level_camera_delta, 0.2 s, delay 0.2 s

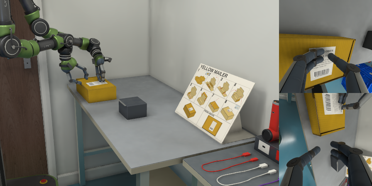R -311 479 1691, 56 79 25, 72 -62 32, 26, tips 0 -22 145, 12 21 147, -12 21 146. L -224 530 1880, 18 93 -32, 39 -36 -85, 9, tips 0 15 146, 12 -11 146, -12 -11 146. Base. Camera 1429, 0 31 95, 100 0 0

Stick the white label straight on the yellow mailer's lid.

R500500500500500500500t500499501i500500500m500501500 L497505502500500501514t500500500i500486504m500486504
